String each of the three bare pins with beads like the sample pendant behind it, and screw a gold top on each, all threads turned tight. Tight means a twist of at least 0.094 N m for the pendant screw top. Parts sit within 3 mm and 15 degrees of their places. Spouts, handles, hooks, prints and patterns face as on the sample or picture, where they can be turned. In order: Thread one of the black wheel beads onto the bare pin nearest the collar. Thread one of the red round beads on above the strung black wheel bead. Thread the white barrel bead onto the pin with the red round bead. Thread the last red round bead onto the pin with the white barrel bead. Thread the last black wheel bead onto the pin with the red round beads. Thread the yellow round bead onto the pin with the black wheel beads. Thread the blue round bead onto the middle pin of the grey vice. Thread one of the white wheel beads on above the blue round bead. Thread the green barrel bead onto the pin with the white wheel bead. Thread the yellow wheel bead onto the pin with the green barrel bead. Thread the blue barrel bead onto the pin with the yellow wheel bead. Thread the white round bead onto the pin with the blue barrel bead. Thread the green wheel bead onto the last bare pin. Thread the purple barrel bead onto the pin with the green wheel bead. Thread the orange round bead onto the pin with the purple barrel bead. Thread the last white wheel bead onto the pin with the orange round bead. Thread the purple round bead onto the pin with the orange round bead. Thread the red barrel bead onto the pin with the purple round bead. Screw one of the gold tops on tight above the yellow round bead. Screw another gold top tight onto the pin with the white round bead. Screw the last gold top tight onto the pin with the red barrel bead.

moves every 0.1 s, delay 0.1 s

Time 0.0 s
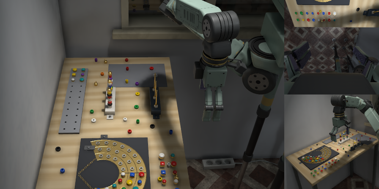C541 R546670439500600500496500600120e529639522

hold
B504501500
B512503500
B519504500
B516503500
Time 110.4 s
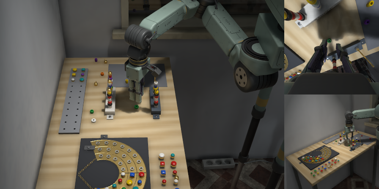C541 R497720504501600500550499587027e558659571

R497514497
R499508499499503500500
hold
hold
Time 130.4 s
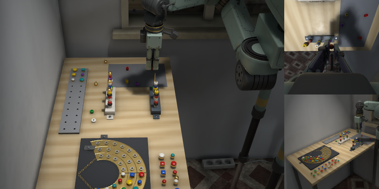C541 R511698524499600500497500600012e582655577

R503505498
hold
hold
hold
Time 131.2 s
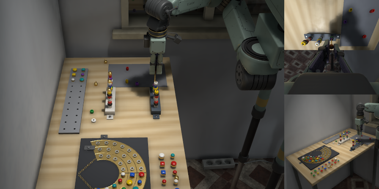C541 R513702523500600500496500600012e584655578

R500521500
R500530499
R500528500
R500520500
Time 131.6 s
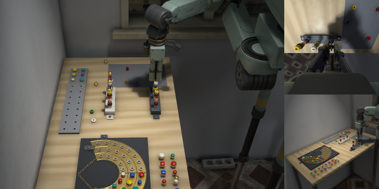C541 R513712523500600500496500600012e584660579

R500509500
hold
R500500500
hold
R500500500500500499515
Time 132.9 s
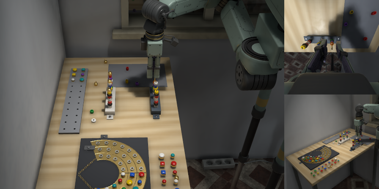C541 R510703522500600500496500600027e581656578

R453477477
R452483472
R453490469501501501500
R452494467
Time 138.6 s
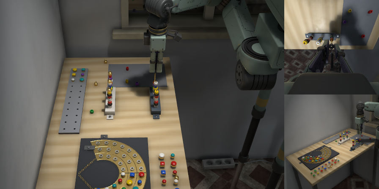C541 R514700523499600500496500600015e583655578

hold
hold
R500504499
R500508499
R500509500
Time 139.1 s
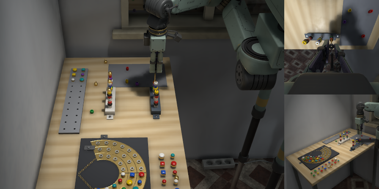C541 R513700523500600500496500600015e583655578

R500509500
R500515500
R500522500e501506502
R500522500
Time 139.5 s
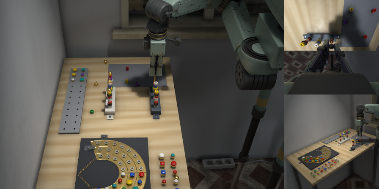C541 R513705523500600500496500600015e583658579

R500516500
R500509500
hold
hold
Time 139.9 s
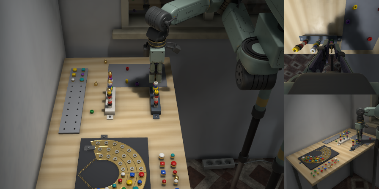C541 R513712523500600500496500600015e583660579

hold
R500499500500500499512
R499498500
R495494500
R490491499
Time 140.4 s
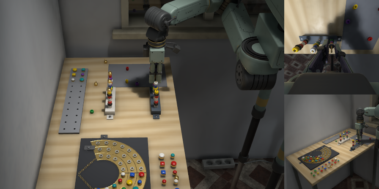C541 R513712523500600500496500600020e583660579

R482492501
R475497504
R473507513
R476516520500501501500
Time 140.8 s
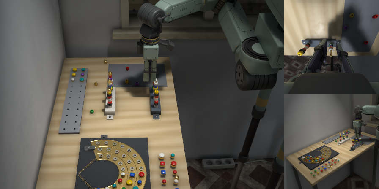C541 R506709523501600500496500600027e577659578

R479524528
R484527529
R490524522501501500500
R494519512
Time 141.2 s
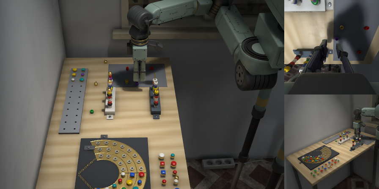C541 R498718533500600500497500600027e575664579

R497512504
R499507501
hold
hold
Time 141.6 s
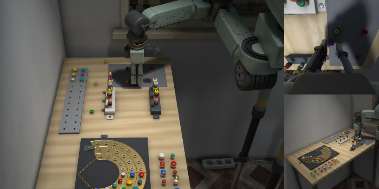C541 R496723536501600500498500600027e575667579

hold
R500505501
R501510501499500501500
R501513500
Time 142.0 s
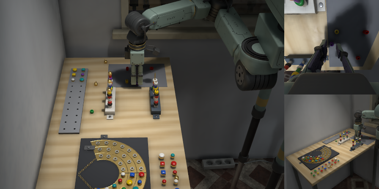C541 R496725537500600500498500600027e575668580

R500511500500500500500
R500507500
R500504500
hold
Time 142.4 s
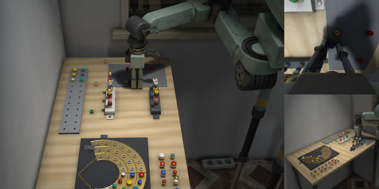C541 R496729537500600500498500600027e575670580

hold
R499500500500500500473
hold
hold
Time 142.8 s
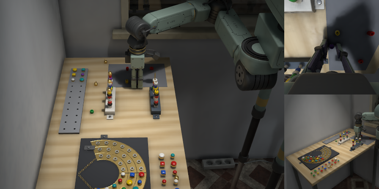C541 R496729537500600500498500600024e575670580

hold
hold
hold
hold
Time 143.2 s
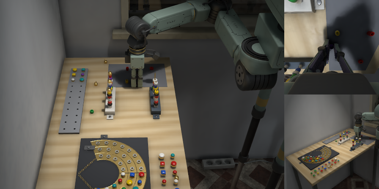C541 R496729537500600500498500600013e575670580

hold
R502491499
R504480498
R509464494
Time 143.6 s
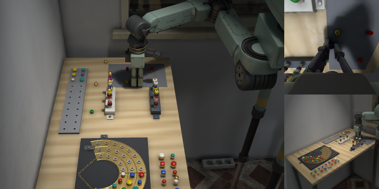C541 R497727536500600500498500600012e576670580

R515454489500499500500
R520447484
R522450482e510472494
R523459481e510476494
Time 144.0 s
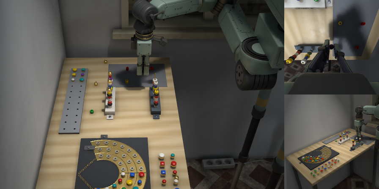C541 R503708531499600500497500600012e579661579

R523473481500499499500e509484496
R521489483e508493499
R516500486e506498501
R510505492499500499500e504501501
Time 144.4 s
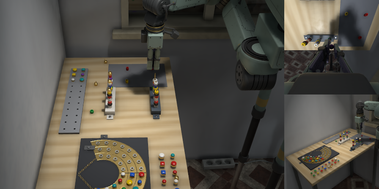C541 R512698524499600501496499600012e583654577

R504505497
hold
hold
hold
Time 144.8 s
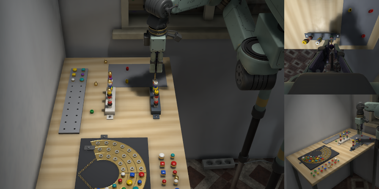C541 R514700523500600500496500600012e584654578

R499503500
R499507500
R500508500
R500508500
R500512500
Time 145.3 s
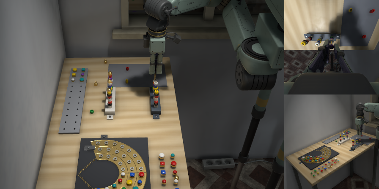C541 R513702523500600500496500600012e584655578

R500518500
R500517500
R500514500
R500507500
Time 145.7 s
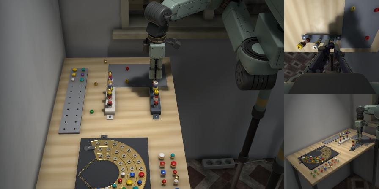C541 R513708523500600500496500600012e583658579

hold
hold
R500499500500500500514
R500498500
R500492500
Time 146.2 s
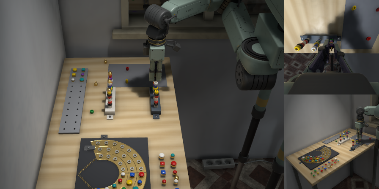C541 R513710523500600500496500600012e583659579

R500485501500501500500
R498479502
R496478504500502500500
R490483511500502500500
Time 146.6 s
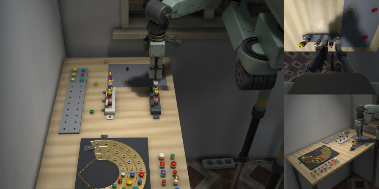C541 R513704523500600500497500600026e584657578

R483491521500503500500e497496498
R476502531500504500500e496502500
R472511538500505500500e493507501
R472519540500504500500
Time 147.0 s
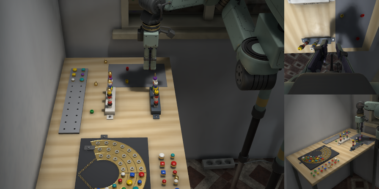C541 R507700531500600500501500600027e582655578

R472523539500504501500
R473528538501505501500
R474530538501505501500
R476530535501504500500
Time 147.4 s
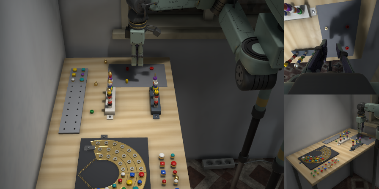C541 R495709547500600499507501600027e579661579

R479528531501504501500
R484523522501503501500
R490517515
R495509507
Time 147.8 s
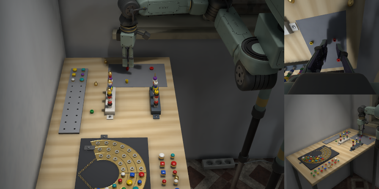C541 R487720560500600500513500599027e574668579

R498505503
hold
R500501500500501500500
hold
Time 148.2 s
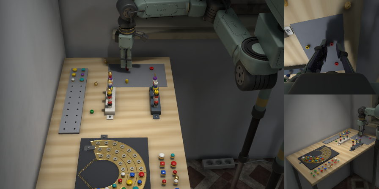C541 R485723562500600500513500599027e574669579

hold
R500506499
R500511499500499500500
R500514500
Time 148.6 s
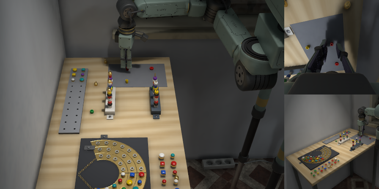C541 R485724562500600500514500599027e574669580

R500511500
R500508500
R500504500
hold
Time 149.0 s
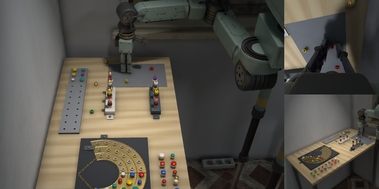C541 R485728561500600500513500599027e574672580

hold
R500500500500500500473
hold
hold
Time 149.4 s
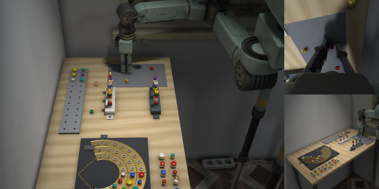C541 R485729561500600500513500599022e574672580

hold
hold
hold
hold
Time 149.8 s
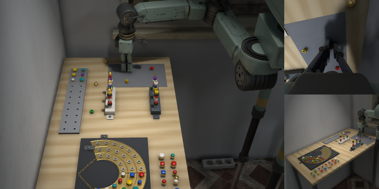C541 R485729561500600500513500599009e574672580

hold
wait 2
R502493497
R506485493
R513476484500498500500
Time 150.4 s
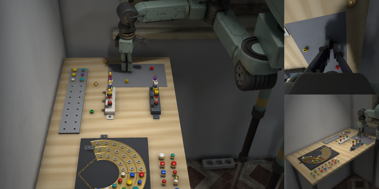C541 R486727561500600500513500599008e574671580

R519470475500496500500
R523466469500495500500
R525465466500495499500
R525466465499495499500
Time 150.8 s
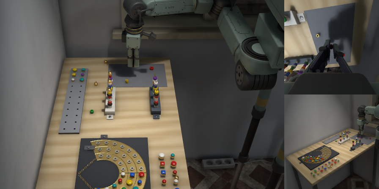C541 R494715551499600501508499600008e578665580

R525466464499495499500
R526468464499495499500
R525473464499495499500e506482495
R524481464499496499500
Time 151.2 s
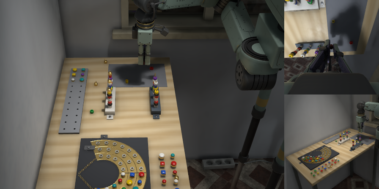C541 R504701536499600500501500600008e582658578

R523489467500496499500
R517499475
R511506484499498500500
R506508491
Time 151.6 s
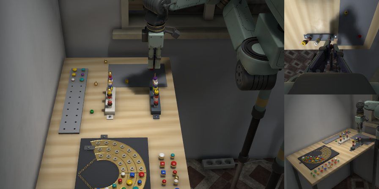C541 R512698524500600501497499600008e584653577

R502505497
hold
hold
hold
R500503500
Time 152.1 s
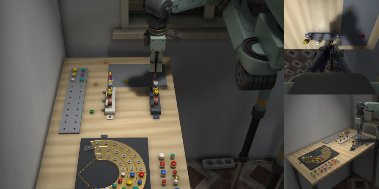C541 R513700523500600500496500600008e584654578

R500506500
R500507500
R500507500
R500508500
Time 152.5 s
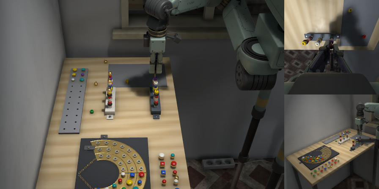C541 R513702523500600500496500600008e584655578

R500510500
R500511500
R500509500
R500505500
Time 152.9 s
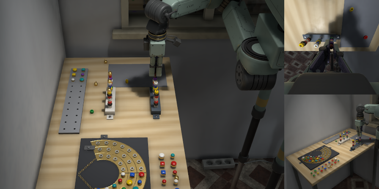C541 R513705523500600500496500600008e584657578

hold
hold
hold
R500500500500500500518
R499498500
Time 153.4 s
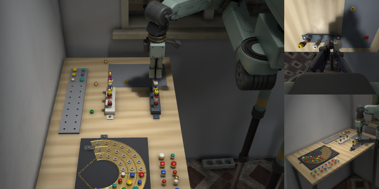C541 R513707523500600500496500600008e584658579

R495493500500503500500
R490489500500506500500
R483488502500512500500e489485493
R477490505500517500500
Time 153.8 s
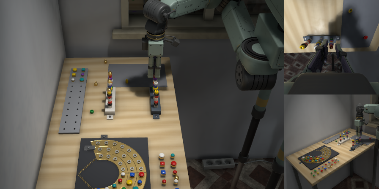C541 R511704523500600500500500600026e582656578

R474493508500519500500
R473496511500520500500
R473500512500520500500
R473502511500520500500
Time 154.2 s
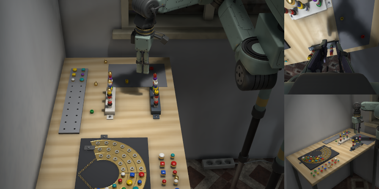C541 R501701526500600500525500597026e576651575

R474503511500519501500
R474505511501519501500e481510498
R475507511501519500500e481514499
R475509510500520500500
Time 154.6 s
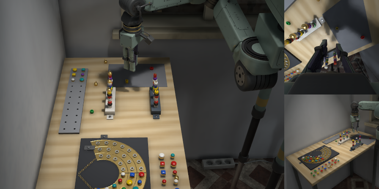C541 R490702531500600500551500586026e569651573

R474509510500520501500
R474510509500520501500
R474511508500520501500
R474512506501520500500
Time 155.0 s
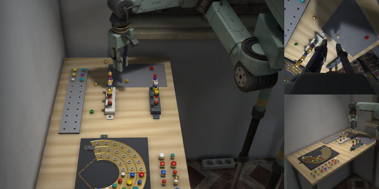C541 R480706535500600500573500568026e562654571

R475512505501520500500
R475513503500519501500
R476514502500519501500
R475515501500520501500
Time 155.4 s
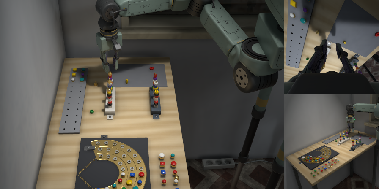C541 R469711537501600500589500545026e554655568

R476516500501520500500
R477516498500519500500
R479515496500517501500
R484513496500514501500
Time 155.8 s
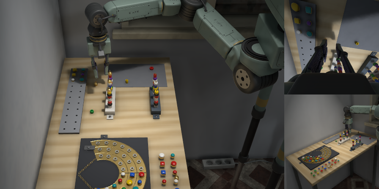C541 R459718537501600500598499518026e545658563

R490509497501508501500
R495505499
hold
hold
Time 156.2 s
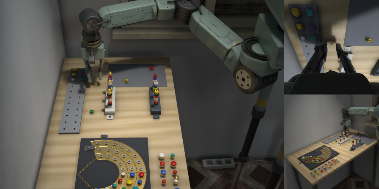C541 R454722535500600500600500505026e541660561

hold
R500507501499500500500
R500515501
R500518501
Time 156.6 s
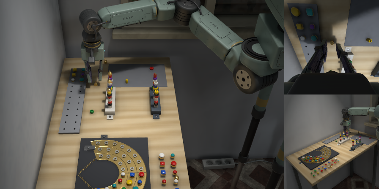C541 R454724536500600500600500505026e541661561

R500516500
R500510500
R500506500
hold
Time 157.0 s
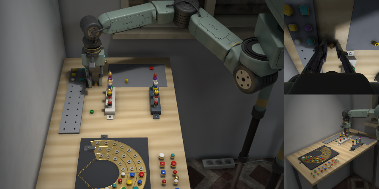C541 R454729536500600500600500505026e541664562

hold
R500499500500500500473
hold
hold
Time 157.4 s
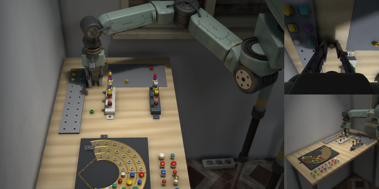C541 R454729536500600500600500505024e541664562

hold
hold
hold
hold
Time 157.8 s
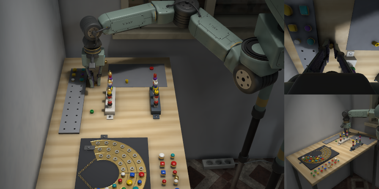C541 R454729536500600500600500505012e541664562

hold
R500492500500499500500
R500482500500497500500
R500467500500492500500
